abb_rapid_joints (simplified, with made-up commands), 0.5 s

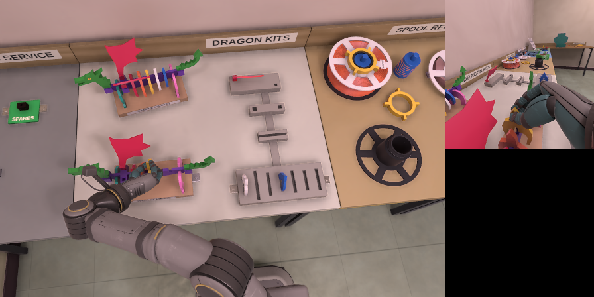R joints -31 44 33 77 105 -96 4, 494 274 155, 73 -4 -68, -5 -100 1, 2, tips 12 32 104, 18 46 106, 4 47 105. Torso joints 503. Base. Camera 213 139 981, 35 -6 -93, -11 -99 3
MoveAbsJ [-31.2,44.3,32.9,77.1,105.2,-96.4,4.5], v10, fine, tool0;
g_MoveTo 1.9;
Set_thumb [12.5,32.1,104.4];
Set_index [17.8,46.0,105.8];
Set_middle [3.8,47.1,105.2];
Set_torso [502.9];
Set_base [0.0,0.0,0.0];

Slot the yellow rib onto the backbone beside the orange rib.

MoveAbsJ [-31.5,46.1,32.5,77.9,104.8,-95.6,6.8], v40, fine, tool0;
g_MoveTo 0.0;
Set_thumb [14.8,49.2,98.0];
Set_index [17.2,33.9,101.0];
Set_middle [3.2,41.9,103.1];
Set_base [-0.1,0.1,0.0];
